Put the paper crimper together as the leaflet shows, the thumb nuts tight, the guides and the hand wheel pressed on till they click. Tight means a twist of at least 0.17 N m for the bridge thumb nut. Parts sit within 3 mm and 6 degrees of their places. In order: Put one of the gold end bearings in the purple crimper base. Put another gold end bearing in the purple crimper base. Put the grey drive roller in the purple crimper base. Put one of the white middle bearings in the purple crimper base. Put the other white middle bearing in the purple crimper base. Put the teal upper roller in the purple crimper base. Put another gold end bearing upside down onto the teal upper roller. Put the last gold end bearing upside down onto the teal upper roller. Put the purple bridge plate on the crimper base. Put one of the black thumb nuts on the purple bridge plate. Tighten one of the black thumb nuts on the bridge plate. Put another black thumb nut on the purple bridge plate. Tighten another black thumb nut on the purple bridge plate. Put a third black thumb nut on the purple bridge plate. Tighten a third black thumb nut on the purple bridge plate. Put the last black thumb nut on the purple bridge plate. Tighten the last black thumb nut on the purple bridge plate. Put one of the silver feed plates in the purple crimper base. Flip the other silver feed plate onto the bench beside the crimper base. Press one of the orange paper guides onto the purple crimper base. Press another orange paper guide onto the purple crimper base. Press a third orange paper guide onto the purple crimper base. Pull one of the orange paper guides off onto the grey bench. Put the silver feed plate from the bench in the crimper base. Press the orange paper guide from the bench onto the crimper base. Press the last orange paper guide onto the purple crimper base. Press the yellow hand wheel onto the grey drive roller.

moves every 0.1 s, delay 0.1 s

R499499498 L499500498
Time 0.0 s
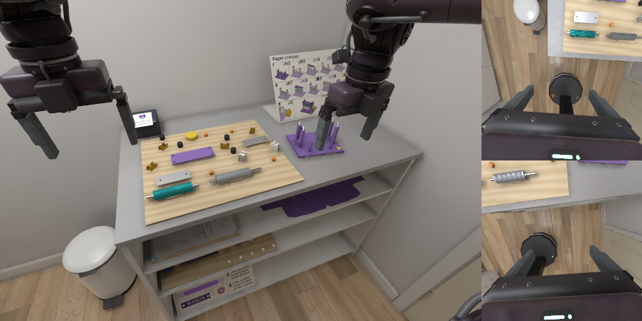C540 R555571352500600500595500532110e590500285 L439556327500600500595500532110e426490250

L495505495500503500500
L488513491500507500500
L479524485500512500500
L471534479500518500500
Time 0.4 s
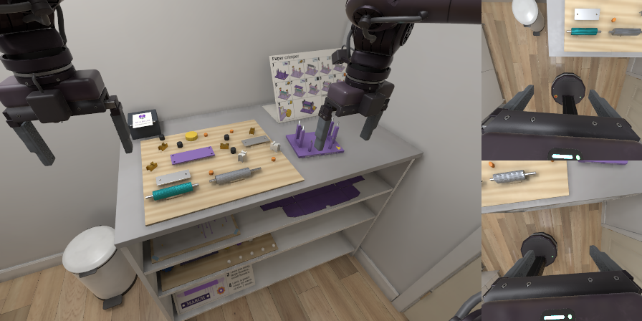C540 R555571352500600500595500532110e589500285 L435560325500600500597500525110e422491248

L466539475500521499500
L465540474500522499500e460517485
L466541475500522500500e461521486
L466542475500522500500e463523487
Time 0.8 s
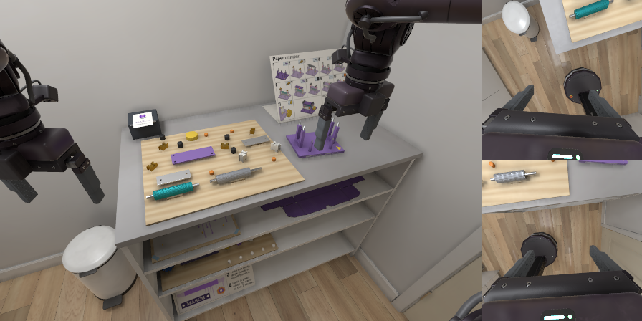C540 R555571352500600500595500532110e590499285 L421578315501600499600499493110e405496241

L467541475500522500500e464526487
L468538476500521500500e469526487
L474531481500516500500e478522489
L482521486500511501500e484518494
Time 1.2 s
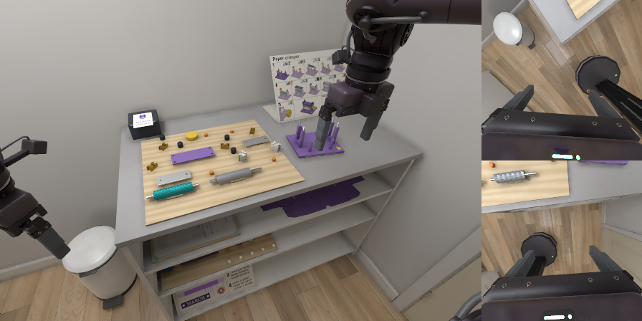C540 R555571352500600500595500532110e590500285 L407596305501600499592499462110e390507234

L490511492500506501500e490513498
hold
L500500498500500500500
L501499499
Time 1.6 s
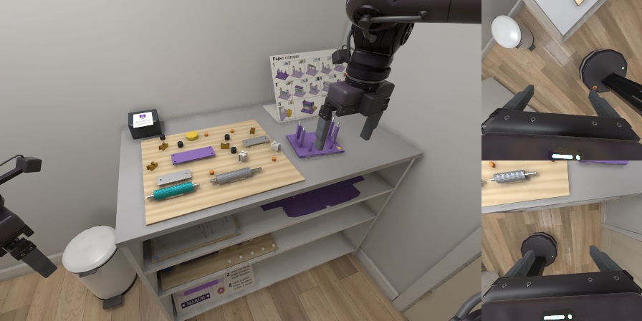C540 R555571352500600500595500532110e590499285 L404600303500600500589500455110e385513232

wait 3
L500499498
hold
L500499498
hold
hold
L500499499
R501496499e498496502 L500496499e501496503
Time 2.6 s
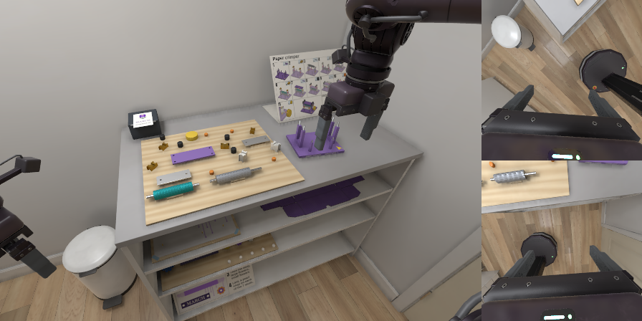C540 R555571352500600500595500532110e590499285 L404600302500600500589499455110e385513232

R501491499e498491502 L501490499e501490503
R500485499e498485503 L501485499e501485503
R500480498e498481503 L500481498e501481503
R500475498e497478502 L500476498e501479502
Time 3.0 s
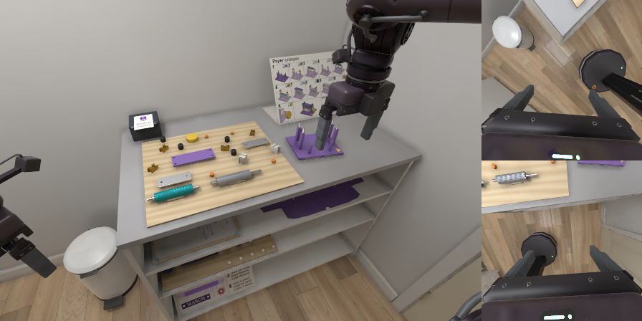C540 R555571352500600500595500532110e590499285 L404599302500600500589499455110e385513231

R500473499e495477501 L500473499e502478502
R500476499e496478502 L500476499e502479503
R500479499e498479502 L500479499e501480503
R500480499e498480503 L500480499e501480503
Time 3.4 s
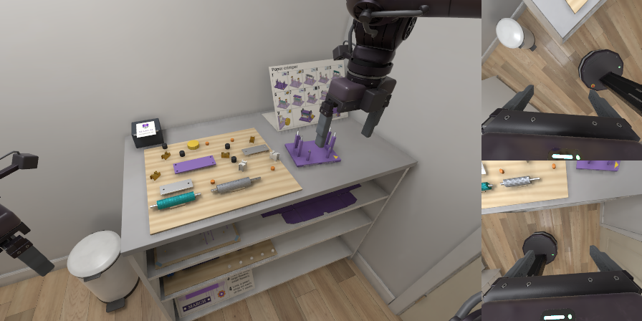C540 R555569352500600500595500532110e589499285 L404598302500600500589499455110e385512231

R501479499e498480502 L500479499e501480503
R501480499e498480502 L500480499e501480503
R500480498e498480502 L500480499e501480503
R500481498e498480503 L500481498e501480503
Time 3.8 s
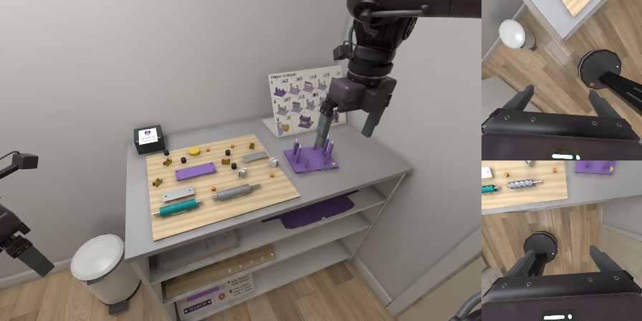C540 R555569352500600500595500532110e589499284 L404598302500600500589499455110e385512231

R500479499e497479503 L501479498e501479503
R500478499e497479503 L501478499e501479503
R500479498e498480503 L500479499e501480503
R500480498e498480502 L500480499e501480503
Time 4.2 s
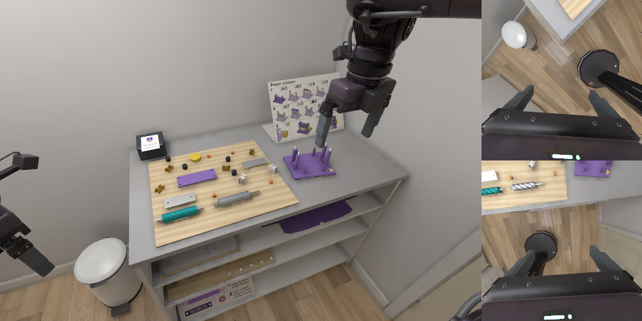C540 R555569352500600500595500532110e589499285 L404598302500600500589499455110e385512231

R501480499e498480502 L500480499e501480503
R501480499e498480503 L500480499e501480503
R500480498e498480503 L500480498e500480503
R500482498e499481503 L500483498e500481504
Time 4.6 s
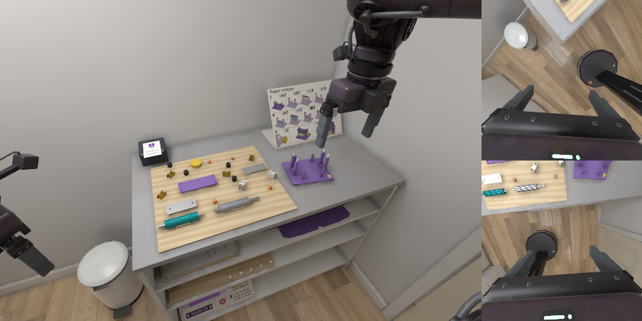C540 R555570352500600500595500532110e589499285 L404598302500600500589499455110e385512231

R500487499e500484504 L500487498e500484504
R500493499e499491504 L500493499e500490504
hold
hold
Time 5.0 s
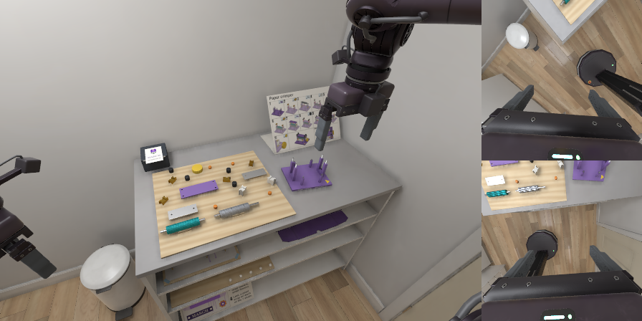C540 R555572353500600500595500532110e590500285 L404600302500600500589499455110e384513232

hold
hold
hold
B501500503
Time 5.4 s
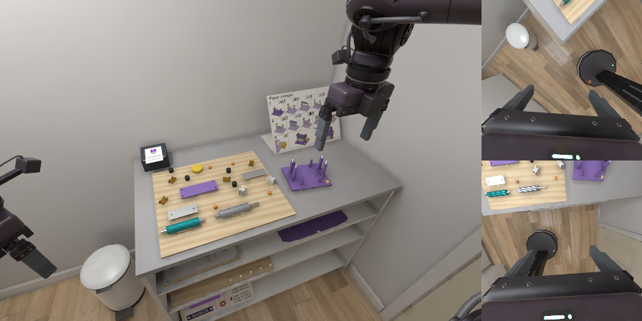C540 R555572352500600500595500532110e590500285 L404600302500600500589499455110e385513231

B506499511
L500499499 B512499522
B518499534
B523498545
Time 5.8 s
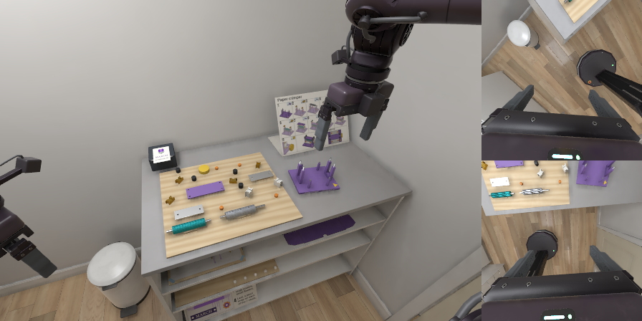C539 R555571353500600500595500532110e590500284 L403600303500600500589500455110e384513234

B528498555
B532498563
B535499569
B537499573
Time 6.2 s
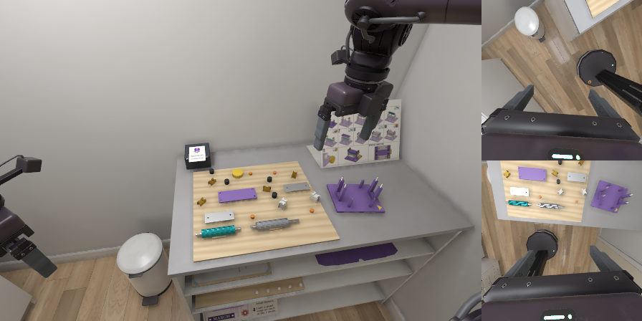C540 R555572353500600500595500532110e591500281 L403600302500600499589499455110e385513233

B539498575
B539498577
B538499575
B537499572
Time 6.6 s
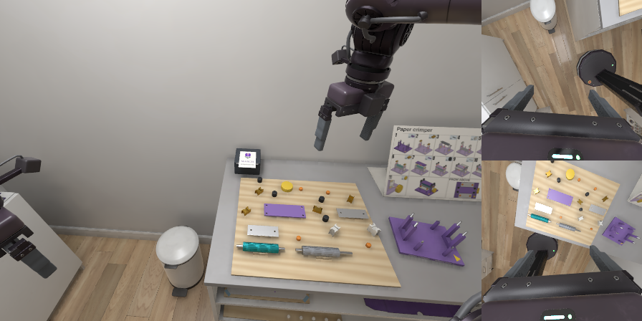C540 R555572352500600500595500532110e592500280 L403600302500600500589499455110e385513233

B535498567
B531498560
B526498551
B521498542
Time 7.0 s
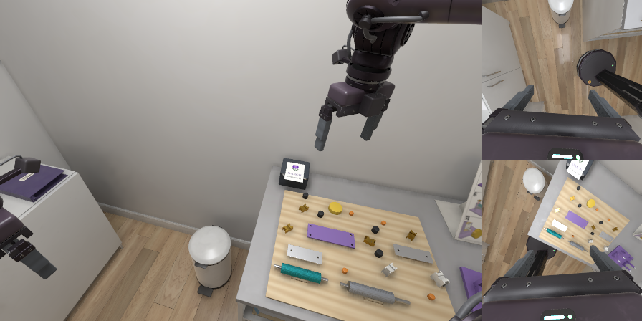C540 R555572352500600499595500532110e592500281 L404600302501600500589499455110e385513231

B515499531
B509499519
B504500508
hold
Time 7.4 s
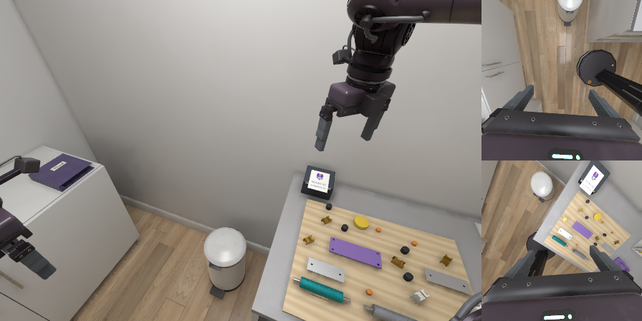C540 R556571352500600500595500532110e591500283 L404600302501600500589499455110e385513230

hold
hold
hold
hold
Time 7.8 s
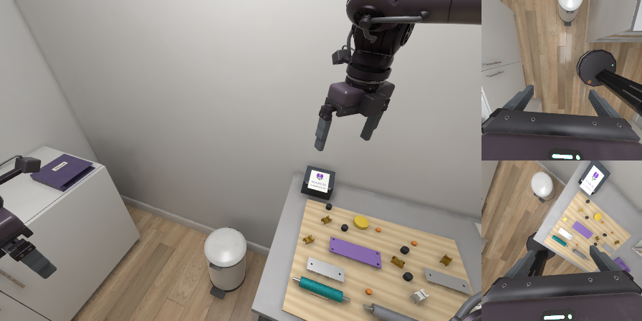C540 R555571352500600500595500532110e590500285 L404600302500600500589500455110e384513232

hold
hold
hold
hold
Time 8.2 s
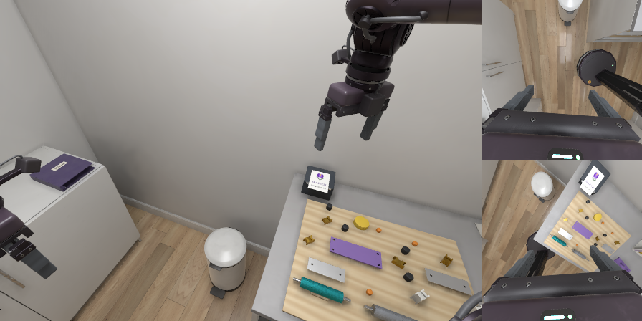C540 R555571352500600500595500532110e590500285 L404600302500600500589499455110e385513231

R502499499
R506499501501500500500
R512499502502501500500
R519499502503501501500
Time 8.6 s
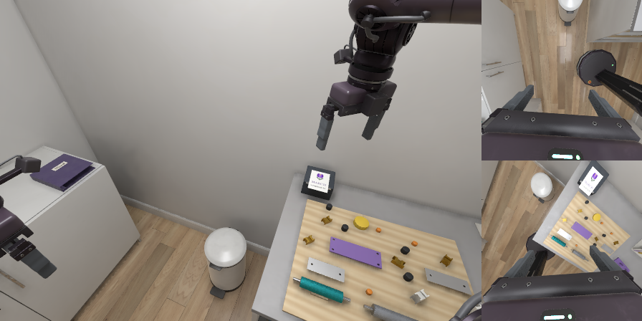C540 R557571353500600501595500532110e591500285 L404600302500600500589499455110e385513231

R526500502504501501500e510502491
R532500502505502501500e512502488
R536502502505502501500e515506487
R539505501505502501500e517509486
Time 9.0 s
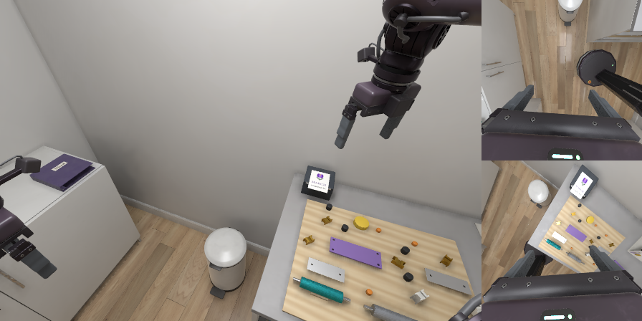C540 R569572355498600507596500530110e596501280 L404600302500600500589499455110e385513231

R540508501506501501500e519512485
R541512499506501502500e521515484
R541517497505501502500e522518484
R538522496505500502500e522521486
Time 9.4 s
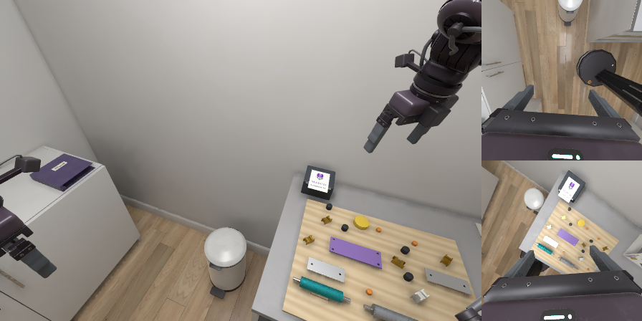C540 R587576355495599515596500528110e606507272 L404600302501600500589499455110e385513231

R533528495505498503500
R526534495504497503500
R519538496504496503500e518530493
R511541497504494503500e517533495
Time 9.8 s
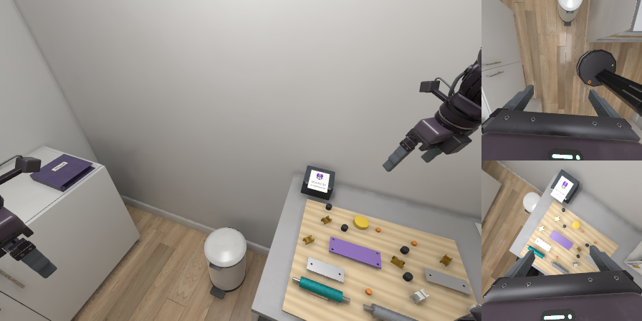C540 R600590354490597521595503531110e615518265 L403600302500600500589499455110e384513232

R501543499504493502500e515535499
R493543501503491502500e512535504
R485542502503490502500e509535508
R478540504504489501500e506533510
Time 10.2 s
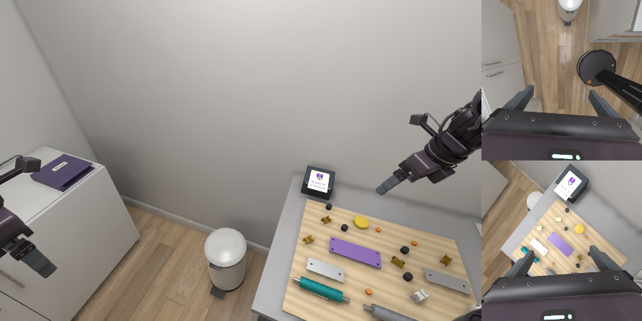C540 R600609355483595524590506543110e622533264 L403600302500600500589499455110e384513232

R472537506504487500500e504532513
R468533507504486500500e501530517
R465528508505486499500e498525519
R465524507505487498500e497519518
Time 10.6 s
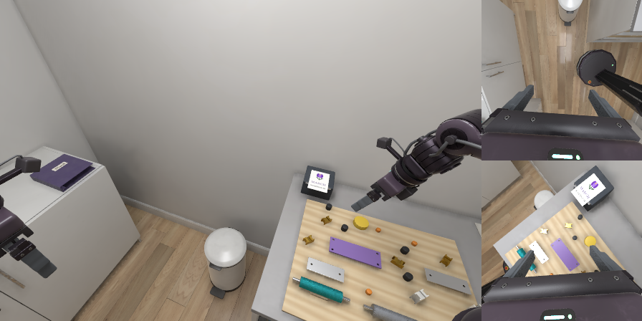C540 R588626358477594526580503560110e624546268 L403600302500600500589499455110e384513232

R466520507505487498500e495516520
R468516506505487497500e494514520
R471512506505488497500
R474509505504489497500
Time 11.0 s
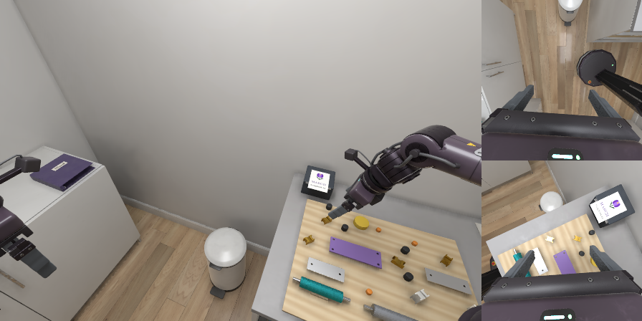C540 R573634362475593528566495575110e622553276 L403600302500600500589499455110e384513231

R477507504504490497500
R480505503504492497500e494506513
R485503502503494497500e495504513
R489502502502495498500e495500510 Le501499503
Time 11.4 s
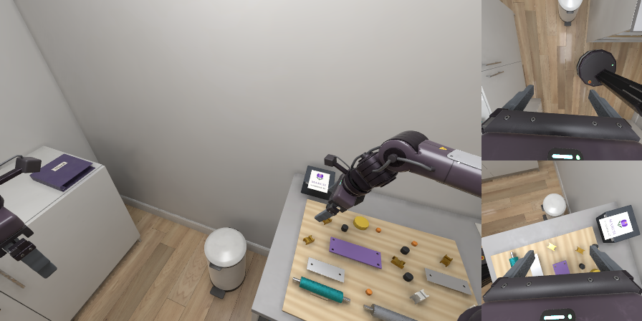C540 R564638364476593529554488583110e620557282 L404600302500600500589500455110e384513231

R492500501502496499500
R495498501502498499500
hold
hold
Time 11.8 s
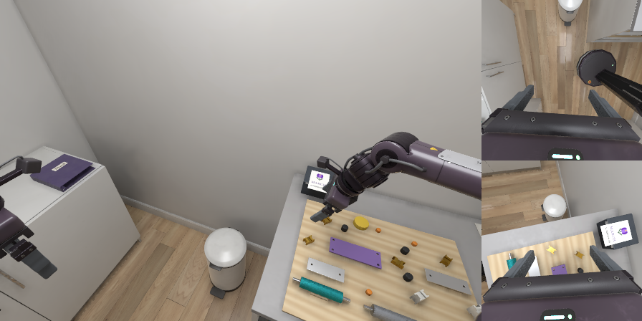C540 R561639365476592530550485585110e619557284 L404600302500600500589499455110e384513231

hold
hold
R500499498
R500498497
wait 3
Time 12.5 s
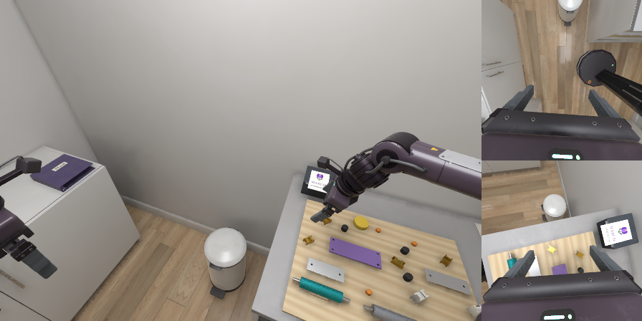C540 R561639365476592530550485585110e619557284 L404600302500600500589499455110e384513231

R499494497499494498493
R498490495497488496477
R497492494495480493500
R497499492493473490460
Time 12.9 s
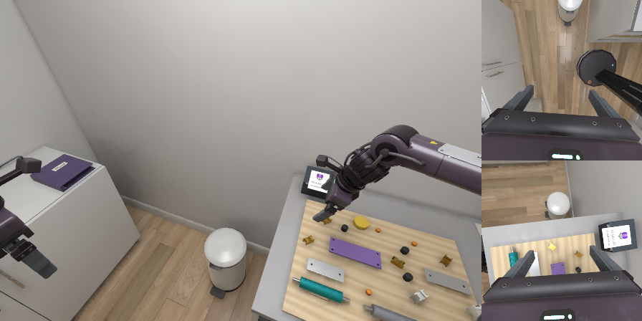C540 R561636364477594524539486591110e618557285 L403600302500600500589500455110e384513232

R497508492492471489500e481501530 Le502500503
R498519492492471489460
R499535493495472489467
R499552492497474489465
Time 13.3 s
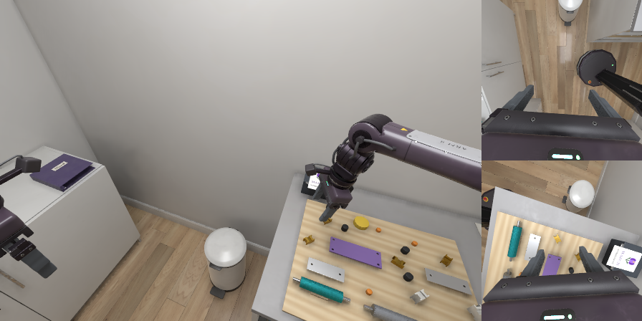C540 R560642361486599505494494600061e611557296 L404600302500600500589499455110e385512231

R500559493498477490500
R500556495499481491500
R500545496500489494500
R500532498501496498500
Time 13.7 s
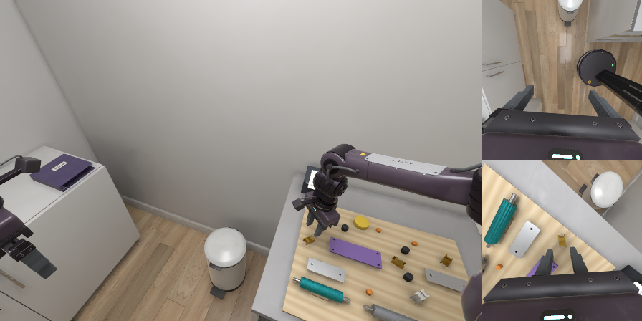C540 R560667359499600499462501592034e602564305 L404600302500600500589500455110e385512231

R500516498
hold
R500499499
hold
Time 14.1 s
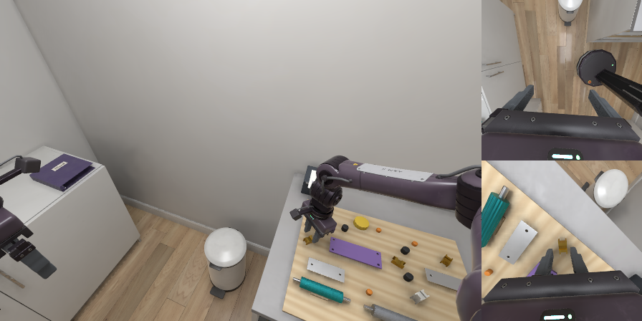C540 R560673358500600500460500592034e600568307 L404600302500600500589499455110e385512231

R499500499
R499507500
R500515501e491505506
R500518500e489506508
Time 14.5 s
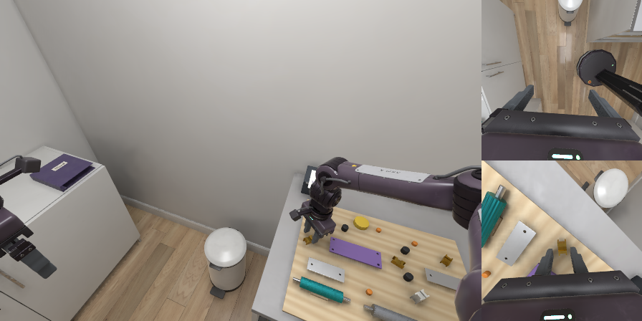C540 R560676359500600500461500592034e599568307 L404600302500600500589499455110e385512231

R500516500
R499509499
hold
hold
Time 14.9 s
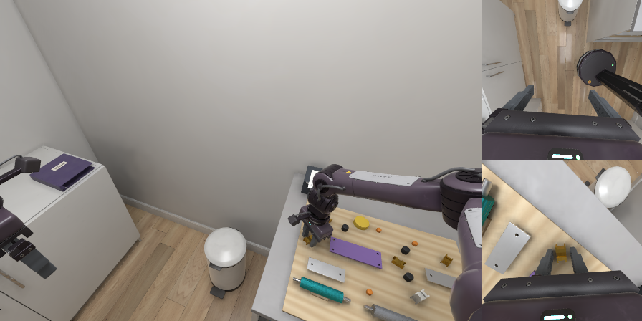C540 R560681359500600500461500592034e596570309 L404600302500600500589499455110e385512231

R500499498500500501477
R500499499
hold
R500499499
